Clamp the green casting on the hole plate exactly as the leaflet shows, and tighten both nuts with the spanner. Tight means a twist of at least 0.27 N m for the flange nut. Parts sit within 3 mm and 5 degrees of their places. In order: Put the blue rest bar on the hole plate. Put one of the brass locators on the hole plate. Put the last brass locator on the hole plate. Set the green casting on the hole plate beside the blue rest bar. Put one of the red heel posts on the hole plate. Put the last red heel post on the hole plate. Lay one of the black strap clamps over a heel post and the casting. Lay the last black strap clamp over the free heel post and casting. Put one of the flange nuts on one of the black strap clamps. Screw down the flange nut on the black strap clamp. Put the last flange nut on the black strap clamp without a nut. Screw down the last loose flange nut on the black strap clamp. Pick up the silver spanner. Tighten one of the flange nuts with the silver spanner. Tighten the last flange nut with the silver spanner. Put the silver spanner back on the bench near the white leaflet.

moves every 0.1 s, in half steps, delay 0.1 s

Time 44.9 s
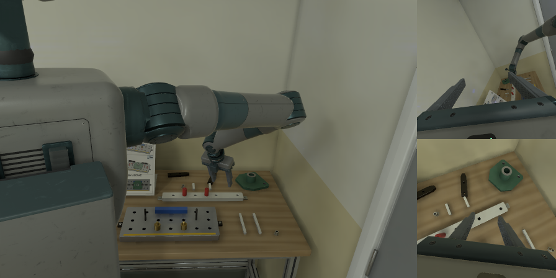C524 R528679537520590539589500454068e560567460 L352549482587507550544535417128e302614401

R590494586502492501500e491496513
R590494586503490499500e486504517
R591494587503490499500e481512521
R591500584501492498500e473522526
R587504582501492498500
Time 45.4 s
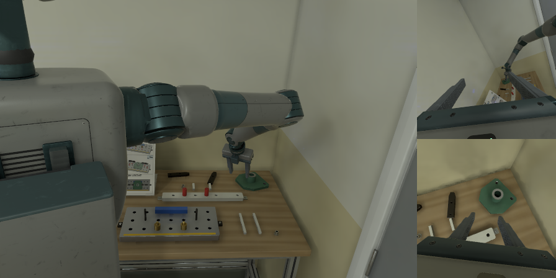C524 R547679555517590540592500460068e558568462 L352549482587507550544535417128e302614401

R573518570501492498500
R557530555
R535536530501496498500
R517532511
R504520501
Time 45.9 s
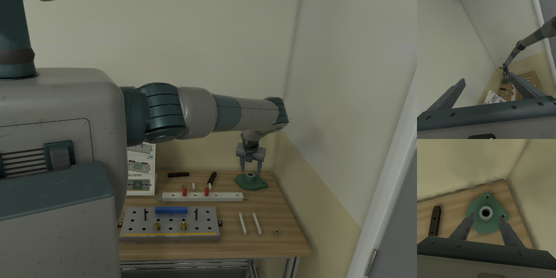C524 R561684569515590541593500464068e550576469 L352549482587507550544535417128e302614401

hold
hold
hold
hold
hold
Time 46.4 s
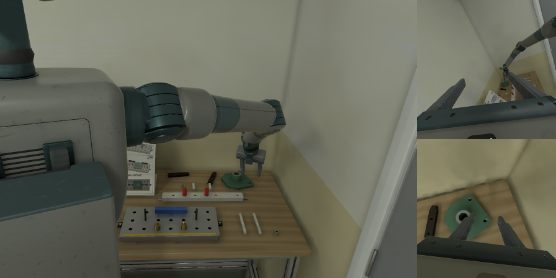C524 R561687569516590541593500464068e549578470 L352549482587507550544535417128e302614401

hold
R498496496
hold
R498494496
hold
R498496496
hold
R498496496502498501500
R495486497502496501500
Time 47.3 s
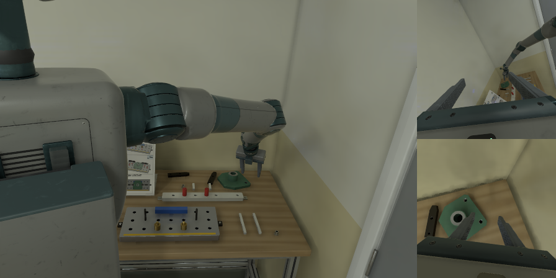C524 R561687569516590541593500465068e549578470 L352549482587507550544535417128e302614401

R486474496500492500500
R458468498500484500500
R429470499500478500500
R406478500500472500500
R402490500500472500500
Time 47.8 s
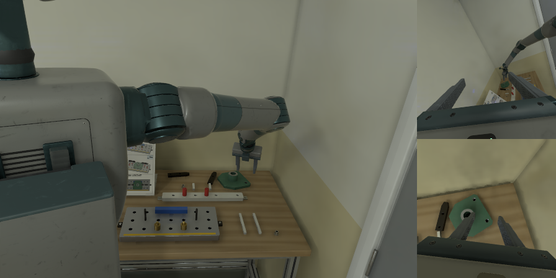C524 R553682569511590543597500475068e551575468 L352549482587507550544535417128e302614401

R419508499499478502500
R446522498499486502500
R475526498500492500500
R491524496
hold
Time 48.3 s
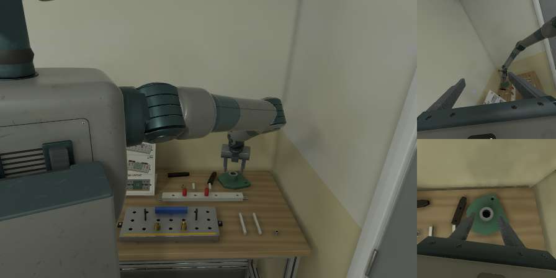C524 R539685570505590543599500488068e549576470 L352549482587507550544535417128e302614401

R498504496502500501500
hold
hold
hold
R502504501
R501514506e479512517
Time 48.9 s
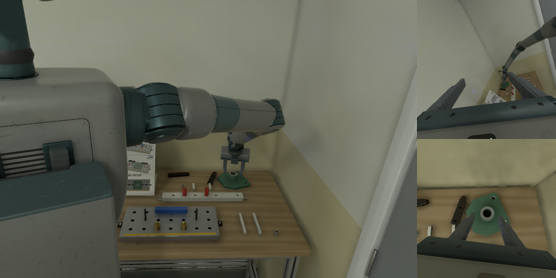C524 R539687570505590544599500488068e548578471 L352549482587507550544535417128e302614401

R502526511498500499500
R501534517
R502534516
R499528512
R502518508
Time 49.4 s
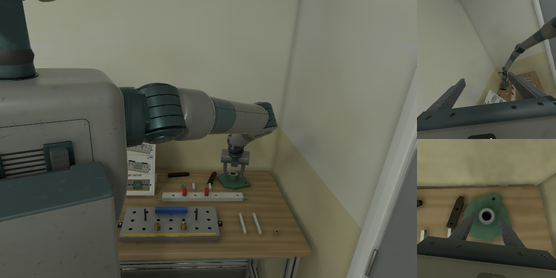C524 R540693573505590543599500489068e543582474 L352549482587507550544535417128e302614401

R499512504
R502506501
hold
hold
hold
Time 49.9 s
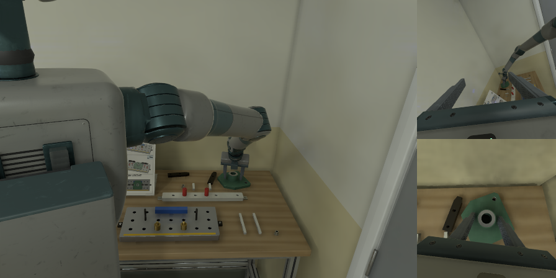C524 R540697575505590543599500488068e539586476 L352549482587507550544535417128e302614401

R498496496500500500460
R498496496500500500460
R498496496500500500460
R499496497500500500490
R499496497500500500490
R499496497500500500490
hold
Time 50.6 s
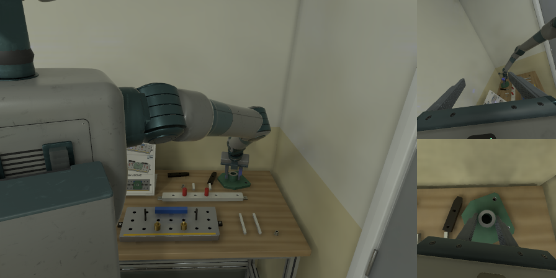C524 R540697574505590543599500489050e539586476 L352549482587507550544535417128e302614401

hold
hold
hold
R499486497502502501500
R499472497503504499500
R499448494503514499500
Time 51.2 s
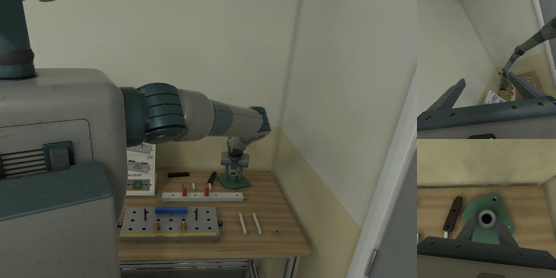C524 R540697574505590543599500488050e540585475 L352549482587507550544535417128e302614401

R497420491503526499500
R487394480503536499500
R477374463504540501500
R462382449504542501500
R454400439504544501500
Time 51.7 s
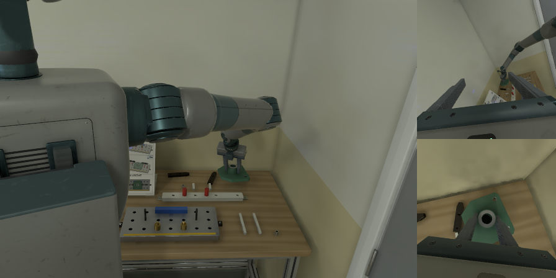C524 R538682570516591539594499465050e546576473 L352549482587507550544535417128e302614401

R444428429503544502500
R440446424502544501500
R436458419503544499500
R434466415503544499500
R431472412503544499500e482506517
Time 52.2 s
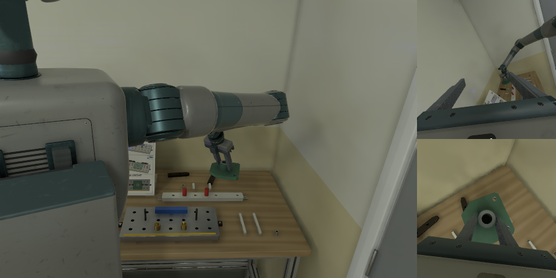C524 R526671554529590532575499434050e551570470 L352549482587507549544535417128e302614401

R433478410502544501500e477510521
R433480410503544499500e473512523
R433482413503544499500e469516525
R431482412501544498500e465518527
R430482410501544498500e463524526
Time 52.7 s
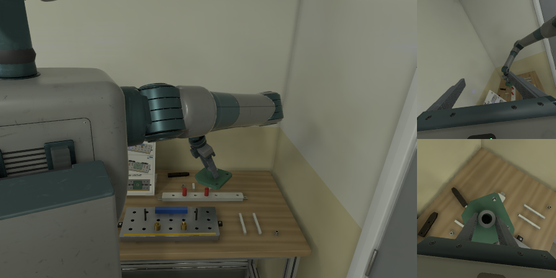C524 R511670535538590520548500412050e547572473 L352549482587507550544535417128e302614401

R431482409501544498500e463520526
R431482409501544498500e462524525
R431482409501544498500e458522527
R428482409501544498500e456526526
R428482409501544498500e455528525
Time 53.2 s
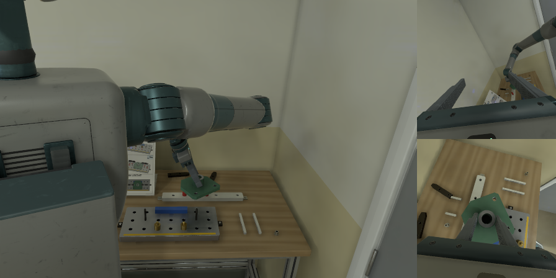C524 R496670515543590506514500401050e540577478 L352549482587507550544535417128e302614401

R428482409500546500500e457528522
R428484409498546499500e455530521
R428488409498544499500e452530521
R431498412499542497500e452536518
R439512419499540497500e455538513
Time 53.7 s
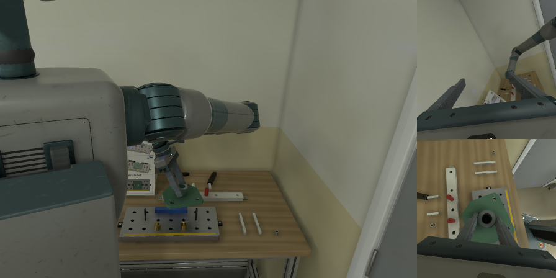C524 R480670496541591490478500403050e532583482 L352549482587507550544535417128e302614401

R454526439499534497500e464538507
R471534464498526499500e472532503
R485528483498516499500e482522502
R493516493e486514503
R496500495e488506504
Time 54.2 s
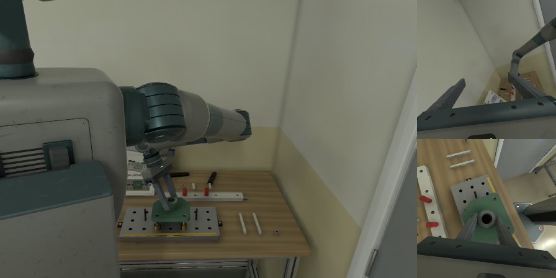C524 R473679486538590481457499410050e526591483 L352549482587507550544535417128e302614401

Re489502505
hold
hold
hold
R498486499
R498486499499500497500
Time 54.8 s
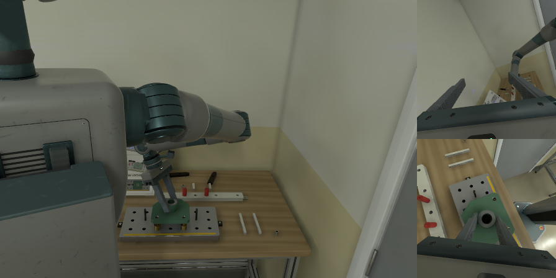C524 R472680486538590481457500410050e526592483 L352549482587507550544535417128e302614401

hold
hold
R497488498
R497492498
R497498498
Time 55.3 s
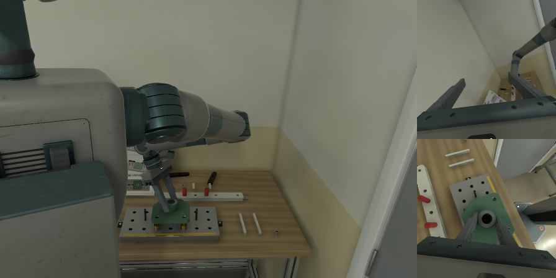C524 R473681486539590481457500410050e525592483 L352549482587507550544535417128e302614401

R498500496
R498502496
R498502496
R497502498
R497500498
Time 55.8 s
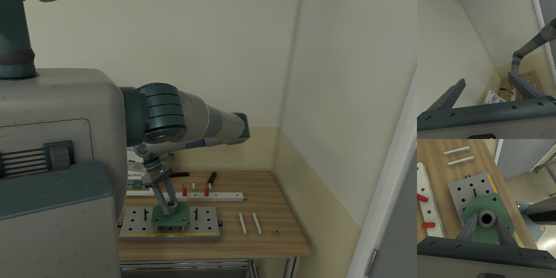C524 R473684486539590481457500410050e525594482 L352549482587507550544535417128e302614401

R497496498
hold
hold
hold
R501500496500500500518
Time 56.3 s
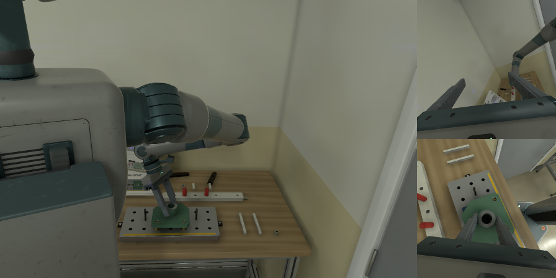C524 R473686487539590482457500410050e524595482 L352549482587507550544535417128e302614401

hold
hold
hold
R499500497
hold
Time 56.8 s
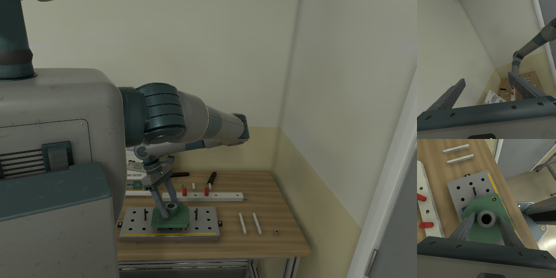C524 R473686486539590482457500410068e524595482 L352549482587507550544535417128e302614401

hold
hold
R499482497
R501462498500498500500
R508434510499486497500e504466512
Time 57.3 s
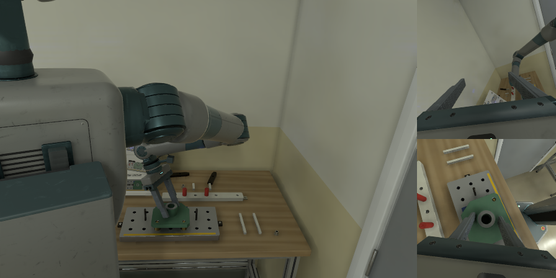C524 R473683486539590482457500410068e525594482 L352549482587507550544535417128e302614401

R520418525498472496491
R543428555497450493500
R565454584498432492485
R579478605499422490500
R584490613501418488494
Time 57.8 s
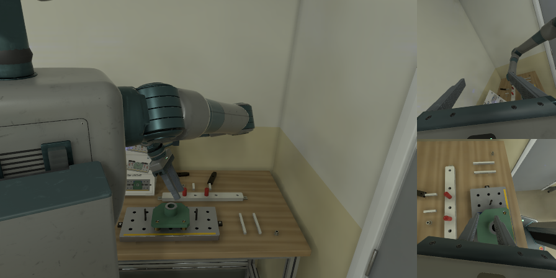C524 R481671498546589495490500401044e528586484 L352549482587507550544535417128e302614401

R583500615502416489500
R579510612504416491500
R570528604506418492500
R559544592507424493500e537484477
R539554564506436494500
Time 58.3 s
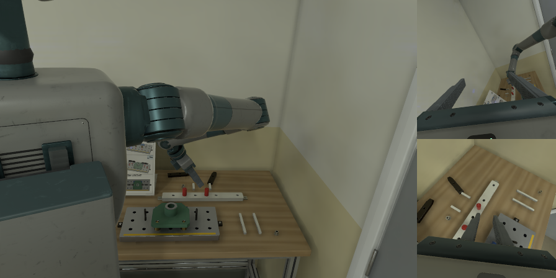C524 R499674523546585526551499414038e538579479 L352549482587507550544535417128e302614401

R521552538505450496500
R506542516503466499500
R499530504503478499500
R498516499502488501500
hold
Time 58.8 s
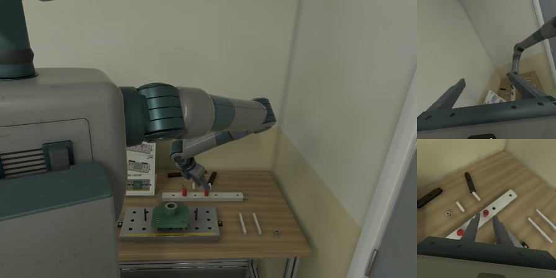C524 R503684530538583541575499434038e542579476 L352549482587507550544535417128e302614401

hold
hold
R502504504
R506514509
R510526514502500501500
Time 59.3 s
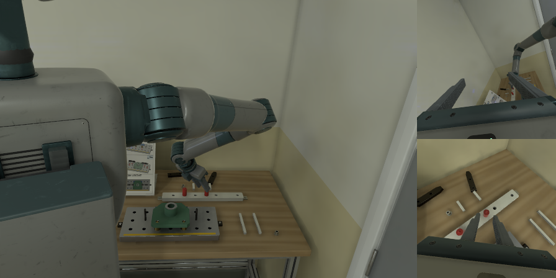C524 R504686531537583542576499435038e543579475 L352549482587507550544535417128e302614401

R512534518
R513532516
R510526514
R509518508
R506514506
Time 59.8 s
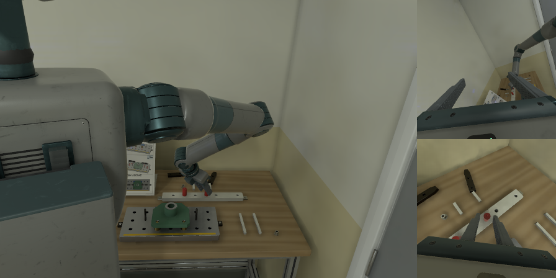C524 R506693535536583542576500435038e540583476 L352549482587507550544535417128e302614401

hold
hold
hold
R499496497501500498462
hold
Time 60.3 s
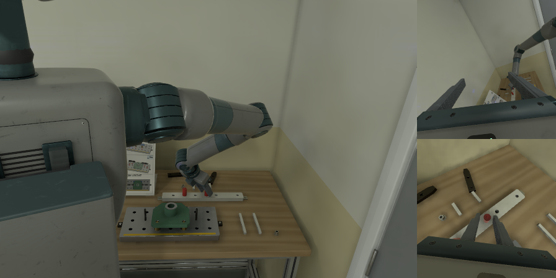C524 R507694535536583543576500435035e540583476 L352549482587507550544535417128e302614401

hold
hold
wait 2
R499488497
R499476497500498500500
R500456493500494500500
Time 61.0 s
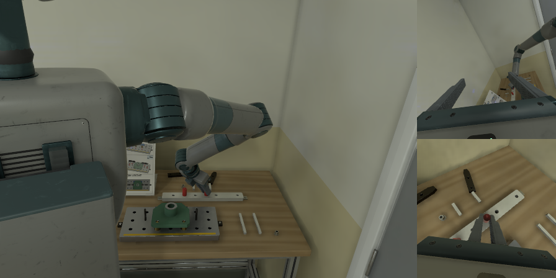C524 R507694535537583543576500435018e540583476 L352549482587507550544535417128e302614401

R500444481502490501500
R503444449502480501500
R505456417500472500500
R507474392500466500500
R509488381500464500500
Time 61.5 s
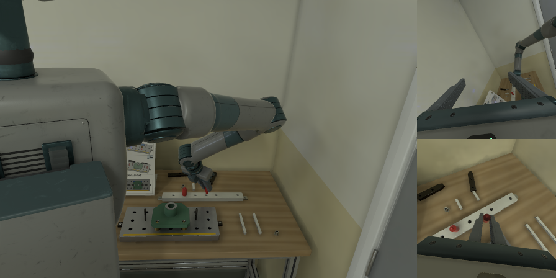C524 R507683526530582548584500446018e549576470 L352549482587507549544535417128e302614401

R508498376500462500500
R506500379500462500500
R506500389500466500500
R505502402500470500500
R505512424500478500500
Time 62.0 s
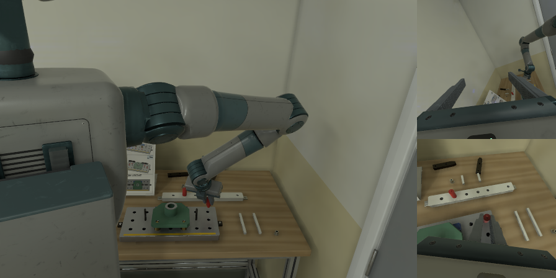C524 R509683500516582555596500472018e560571459 L352549482587507550544535417128e302614401

R502522446500484500500
R502526472500490500500
R499522487
R498514496
R499504497
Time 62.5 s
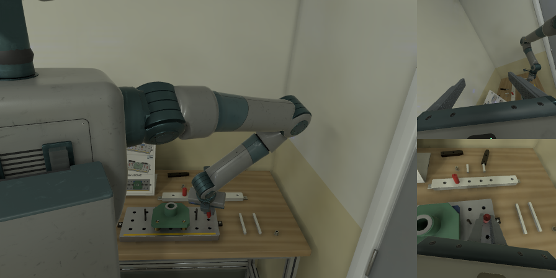C524 R509688491510582556598500482018e562571456 L352549482587507550544535417128e302614401

hold
hold
hold
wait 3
R498502496498500499500
R499508494
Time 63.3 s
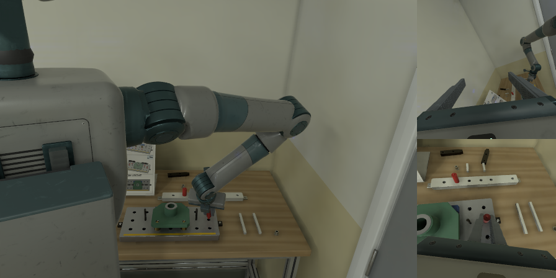C524 R509688491510582556598500482018e562572456 L352549482587507550544535417128e302614401

R499514494
R501516496
R499516497
R499516497e487508516
Re490506512
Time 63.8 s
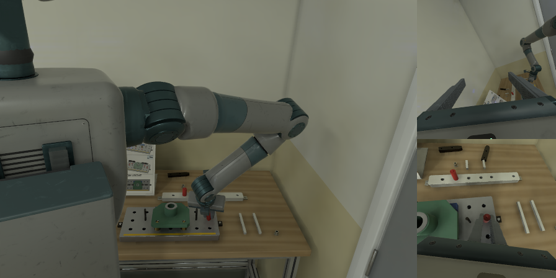C524 R509692491510583555598500482018e560575458 L352549482587507550544535417128e302614401

hold
hold
hold
R499502497500500500514
R499502497500500500512
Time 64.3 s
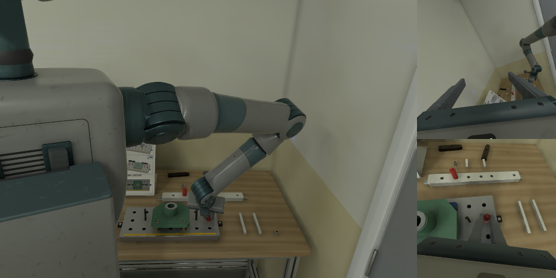C524 R509693490510583555598500482032e559575459 L352549482587507550544535417128e302614401

hold
hold
R499496497
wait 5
R500498500
hold
hold
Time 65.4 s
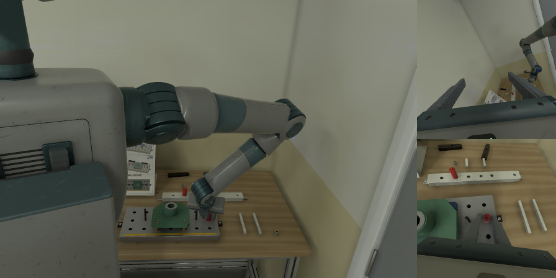C524 R509693491510583555598500482030e559575459 L352549482587507550544535417128e302614401

hold
R499486497
R499470497
R496442502
R488424511500500500504
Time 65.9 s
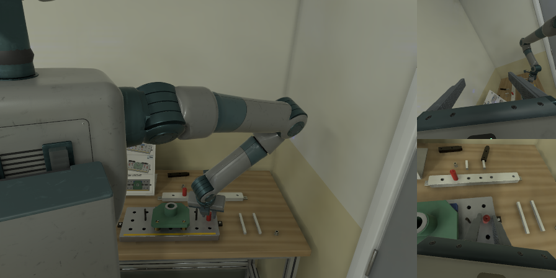C524 R509690491510583555598500482030e560574458 L352549482587507550544535417128e302614401

R469434537
R445456565
R430480583
R423492591500500500504
R422496592
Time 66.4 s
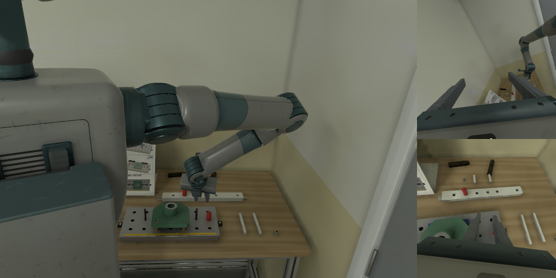C524 R500680503510583555598500482038e560570459 L352549482587507550544535417128e302614401

R423496591
R428496584e438526557
R433498576e440520554
R449508560500500500500
R467522538
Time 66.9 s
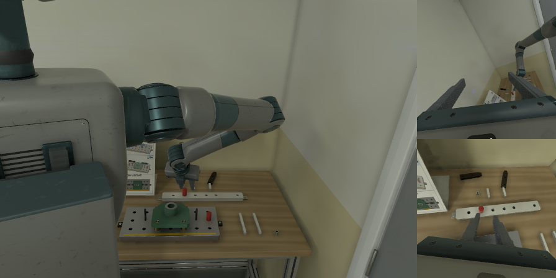C524 R484680523510583555598500482038e548576472 L352549482587507550544535417128e302614401

R483526518
R493524503
hold
R499504497
hold
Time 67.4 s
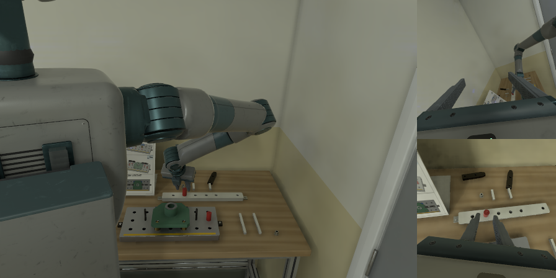C524 R481685527511583555598500482038e542580475 L352549482587507550544535417128e302614401

hold
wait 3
R501506503
R502514508502500501500
R502526516
R503532521
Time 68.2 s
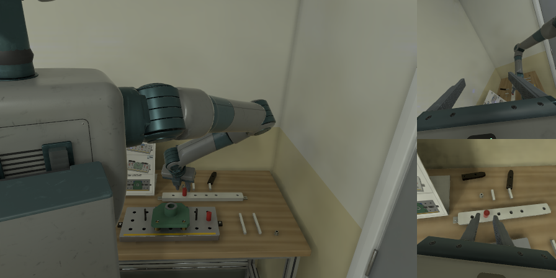C524 R481686528510583555598500482038e542581476 L352549482587507550544535417128e302614401

R503532521
R503526517
R502518511
R500512507
R501506503
